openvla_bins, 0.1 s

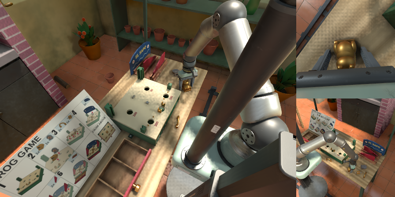R 252 -81 1014, 6 75 66, -95 25 -20, 72. Base. Camera 752, -1 -63 -78

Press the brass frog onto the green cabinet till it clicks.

128 128 128 128 128 128 167 128 128 128
